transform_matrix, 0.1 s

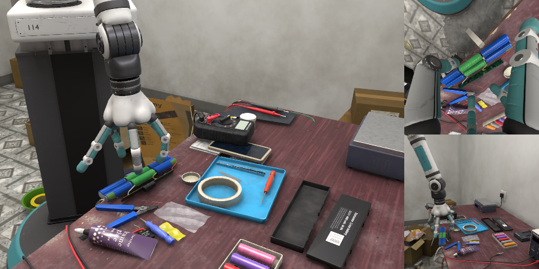R 512 157 817, 8 5 -100, 83 56 9, 83, tips 0 -50 147, 112 -36 130, 29 40 147, -29 40 147, -111 -36 131. Camera 1273 103 1254, -86 23 -45, 25 97 0
matrix: -0.558 0.826 0.077 0.512 0.830 0.556 0.051 0.157 -0.001 0.093 -0.996 0.817; gripper: 0.083; thumb: 0.000 -0.050 0.147; index: 0.112 -0.036 0.130; middle: 0.029 0.040 0.147; ring: -0.029 0.040 0.147; little: -0.111 -0.036 0.131

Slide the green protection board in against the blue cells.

matrix: -0.564 0.822 0.079 0.514 0.826 0.561 0.052 0.157 -0.002 0.094 -0.996 0.793; index: 0.114 -0.037 0.128; middle: 0.030 0.040 0.147; ring: -0.030 0.040 0.147; little: -0.114 -0.037 0.128
